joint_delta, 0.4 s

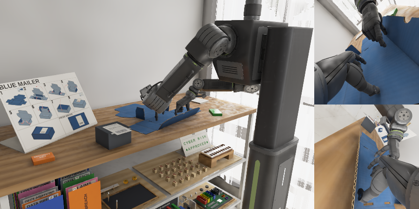R joints 29 31 -51 90 68 -55 -44, 462 -61 20, 2 6 -100, 23 97 7, 41, tips 10 3 98, 13 77 99, 5 37 62, -8 34 55, -18 33 50. L joints 32 23 -46 75 69 -50 -46, 533 46 20, 6 -14 -99, -39 91 -16, 51, tips 15 4 103, 13 -81 105, 5 -37 63, -8 -34 55, -17 -33 50. Torso joints 798. Base. Camera -535 965 487, 74 -62 -27, -64 -77 2

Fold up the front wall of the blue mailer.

R476509493545469507538502t504498501i500500500m500500500r500500500l500500500 L515491497464563467397498t497498500m500500500r500500500l499500500 B500500500
